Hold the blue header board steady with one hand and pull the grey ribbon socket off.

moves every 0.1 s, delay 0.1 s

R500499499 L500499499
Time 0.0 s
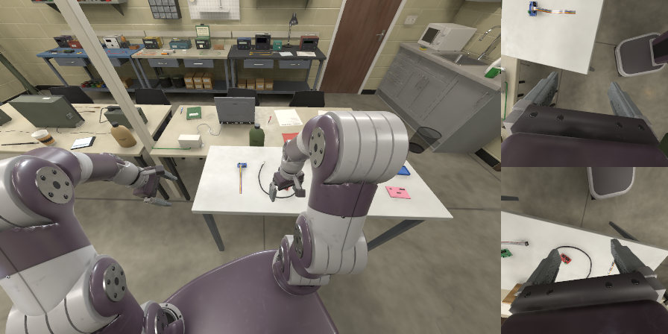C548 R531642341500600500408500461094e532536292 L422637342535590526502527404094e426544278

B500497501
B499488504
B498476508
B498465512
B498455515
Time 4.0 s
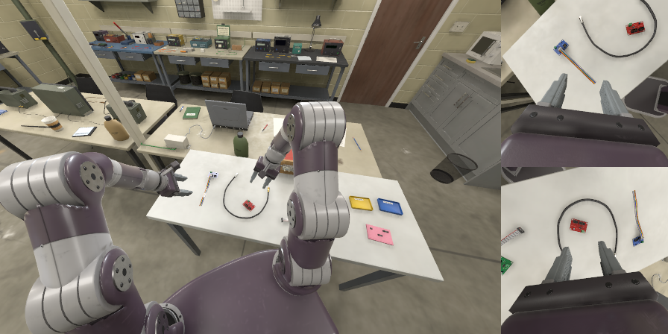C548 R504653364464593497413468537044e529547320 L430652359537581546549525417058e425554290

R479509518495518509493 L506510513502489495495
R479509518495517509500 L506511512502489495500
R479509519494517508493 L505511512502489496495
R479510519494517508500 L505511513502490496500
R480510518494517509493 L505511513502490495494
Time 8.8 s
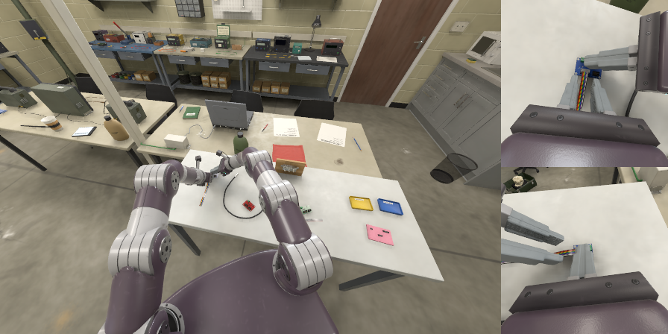C548 R441689408420559511509494599000e506611351 L441685398508579560599500487027e439588316

L500500498
hold
hold
hold
hold
L501499497
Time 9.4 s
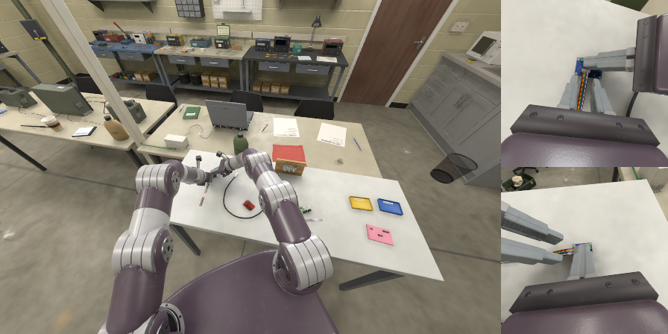C548 R441690408420559511509494599000e506611352 L441685398508580560599500486027e439588316

hold
hold
hold
R500501498
R500504498
R500506498
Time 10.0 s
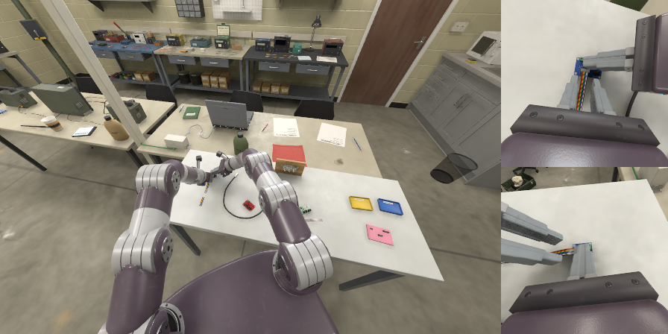C548 R441690408420559511509494599000e506611352 L441685398508580560599500486027e439588316

R500509498
R500512498
R500514498
R500515498
hold
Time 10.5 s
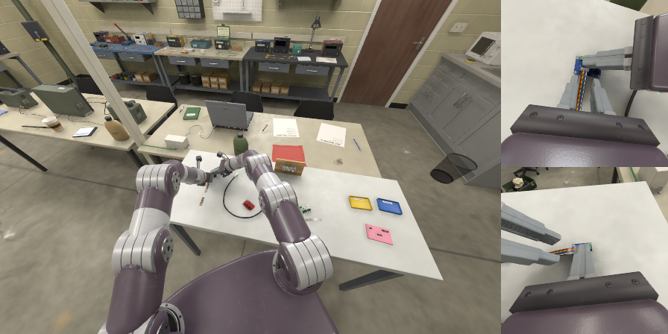C548 R441690410419557511509493599000e506614353 L440685399508580560599501486027e439589318

hold
R500516498 L500504505
R500517498 L500508510
R500518498 L500509512499500499500
L499507512
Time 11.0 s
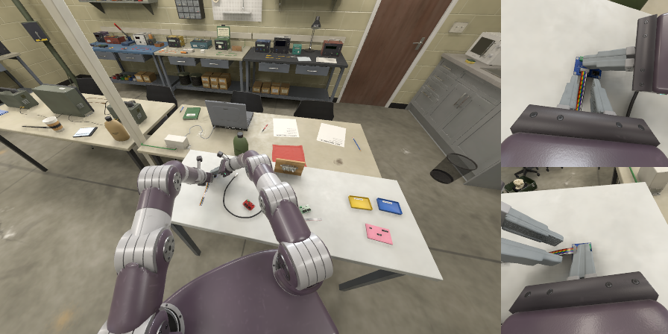C548 R441690410418557511509493599000e506615354 L441687401508580560599500486027e439593320

L499506510
L499506508
L500505506
L500503505
L499502503
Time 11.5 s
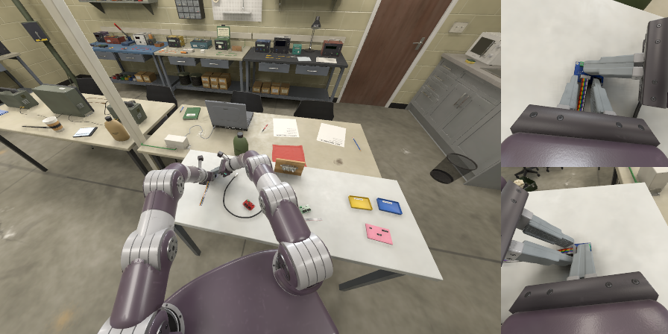C548 R441690410418556511509493599000e506615354 L441690404509580560599500486027e439597321

L499502502
hold
L499501502500500500482
hold
hold
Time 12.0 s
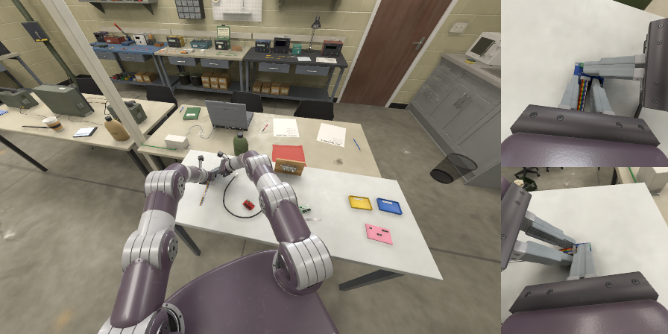C548 R441690411418556512509493599000e506615354 L440690405509580560599500486017e439597321

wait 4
L500499501
L500498501
L500496501
L500495501
L500493501
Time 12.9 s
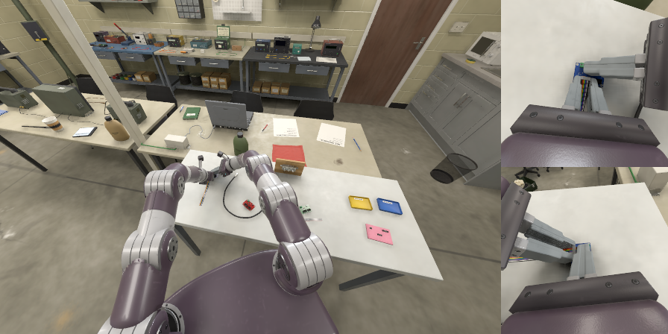C548 R441690410418556511509493599000e506614353 L441690404508580559599500487017e439597320

L500492501
L500490501
L499489501
L499487501
R499518495 L499491498
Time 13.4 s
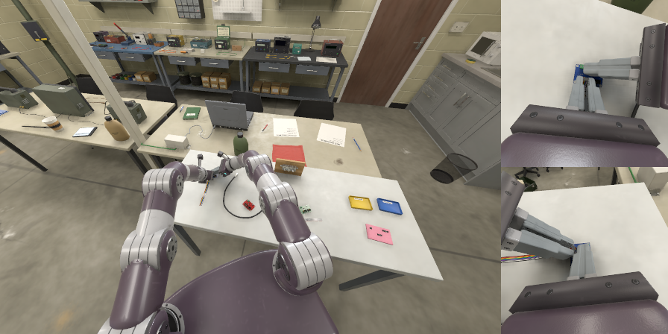C548 R441690411418556512509493599000e506615354 L440686404508580560599500486007e439594320

L497496498499500500497
L495497498
R499519495 L496498498
L498499499500499500506
L498500499
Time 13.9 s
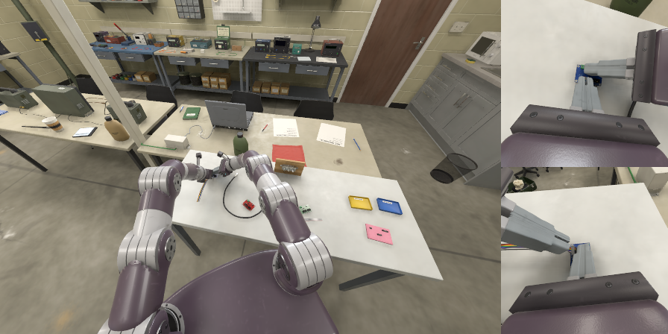C548 R441690411418556512509492599000e506615353 L440684403508580560599500487002e438592319

hold
hold
hold
L499501501
hold
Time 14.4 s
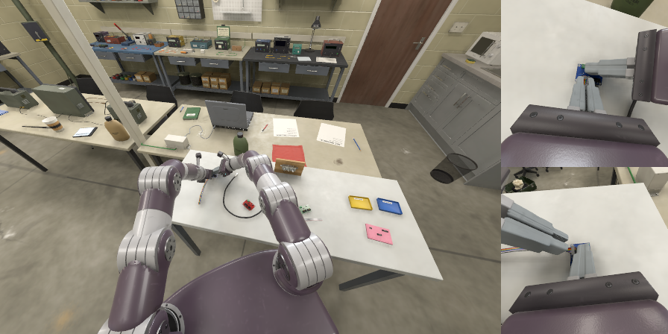C548 R441690411418556512509492599000e506615354 L439684403508580560599500487007e438591319

hold
hold
hold
hold
hold
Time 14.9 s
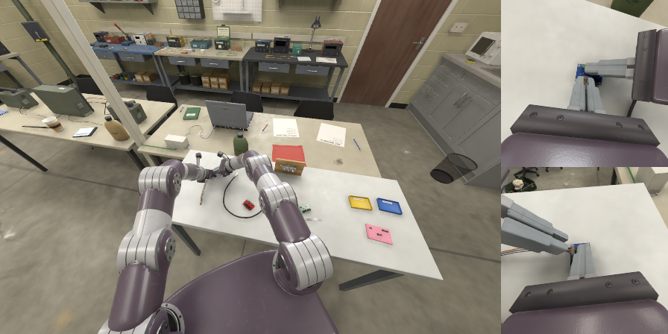C548 R441690411418556512509492599000e506615354 L439684403508580560599500487007e438591319

hold
hold
R499513495 L501501501497501500518
R499507495 L501502500494501500500
R499501495 L501503498490500501500
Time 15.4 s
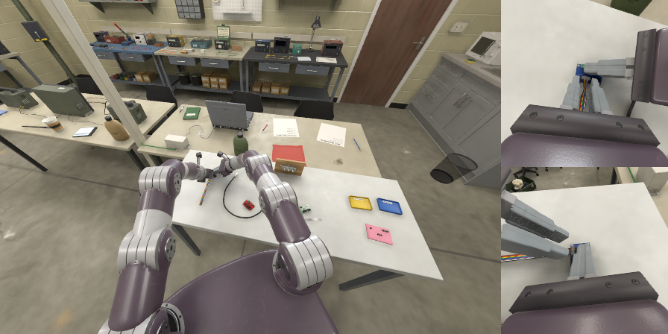C548 R441690410419557512509493599000e506613353 L440685402508582556599499486025e439592318

R500496494 L500502496488499502500
R500493494 L499500495489499502500
R500492496 L500500495492500502500
L500499497496500501500
hold
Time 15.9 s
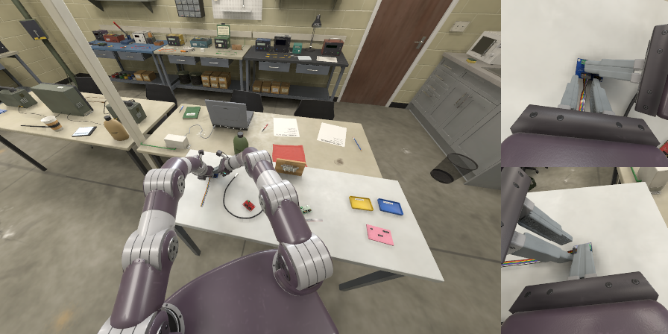C548 R441688408420559511509494599000e506609351 L441685401506591542599500487025e440595318

hold
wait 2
R501499498
hold
hold
L500500498
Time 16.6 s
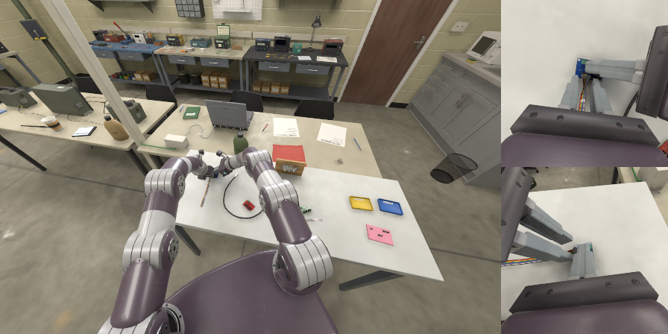C548 R442688408420559511509494599000e506609351 L441686400506591542599500487025e440595318

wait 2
R500501498
R500504498
R500506498
R500506498
R500506498
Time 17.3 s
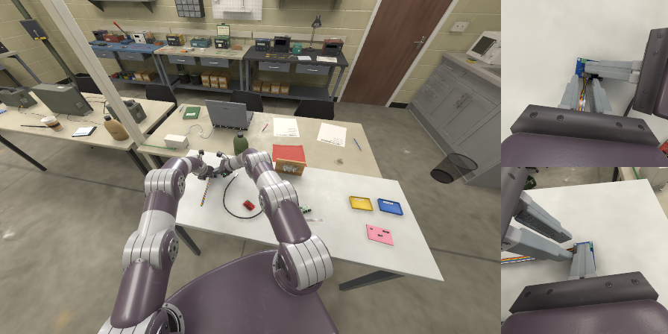C548 R441690408420559511509494599000e506611351 L441686401506591542599500487025e440595318

R500508497
R500511497
R500514496
R500515496
L499500501
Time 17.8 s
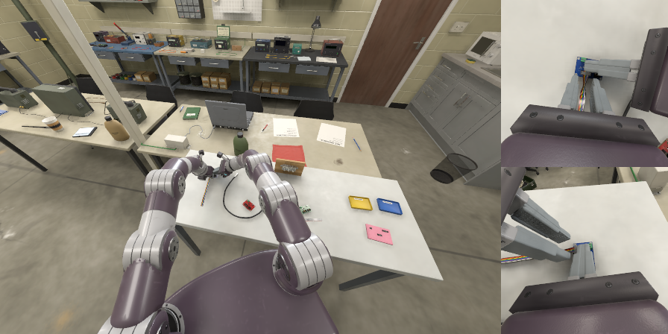C548 R441690409419557512509492599000e506613353 L440686401506591542599500487025e440596320

hold
hold
hold
R500516496 L501505504
R500518496 L501511507500500501500
L501512507
